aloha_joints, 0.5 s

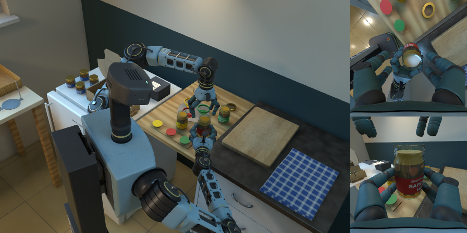R joints 45 30 -75 111 -28 -20 168, 481 119 164, 57 82 0, 82 -57 0, 50, tips 19 -32 130, 19 34 131, -19 34 131, -19 -32 131. L joints 122 35 -106 93 -65 92 37, 480 138 253, 0 0 -100, 96 -29 0, 72, tips 19 43 128, 19 -46 131, -19 -45 130, -19 44 130. Torso joints 706. Base. Camera -224 -750 1158, 41 65 -64, 86 -50 5
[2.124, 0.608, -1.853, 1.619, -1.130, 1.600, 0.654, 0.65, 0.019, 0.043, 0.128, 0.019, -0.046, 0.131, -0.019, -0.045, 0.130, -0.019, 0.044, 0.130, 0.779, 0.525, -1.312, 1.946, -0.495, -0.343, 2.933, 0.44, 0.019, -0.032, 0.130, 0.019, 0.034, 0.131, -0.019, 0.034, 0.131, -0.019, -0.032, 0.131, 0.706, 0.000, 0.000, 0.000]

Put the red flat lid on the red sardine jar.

[2.215, 0.876, -2.059, 1.861, -1.190, 1.492, 1.586, 0.37, 0.019, 0.027, 0.117, 0.019, -0.022, 0.119, -0.019, -0.022, 0.116, -0.019, 0.022, 0.116, 0.781, 0.526, -1.313, 1.948, -0.493, -0.345, 2.933, 0.31, 0.019, 0.008, 0.112, 0.019, -0.023, 0.095, -0.019, -0.024, 0.094, -0.019, 0.023, 0.096, 0.706, 0.000, 0.000, 0.000]
